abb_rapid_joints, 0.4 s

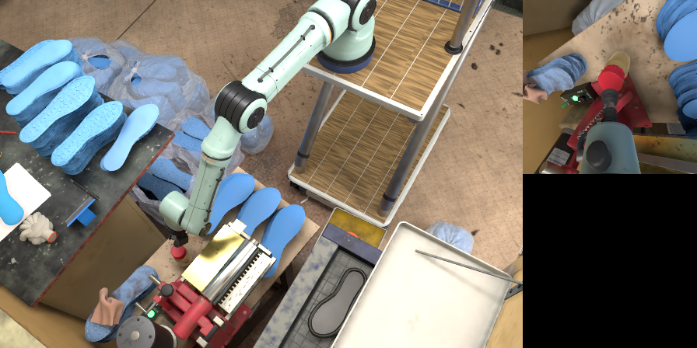R joints 10 87 0 58 -6 17 -74, 964 -252 131, 30 -8 -95, -89 34 -31, 0. Camera 1135 333 1475, -34 -32 -88, -54 83 -10
MoveAbsJ [9.7,86.7,0.3,58.1,-5.9,17.2,-73.6], vmax, fine, tool0;
g_MoveTo 0.0;

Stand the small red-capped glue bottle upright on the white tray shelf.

MoveAbsJ [9.6,93.5,0.1,47.4,-4.2,21.1,-75.1], vmax, fine, tool0;
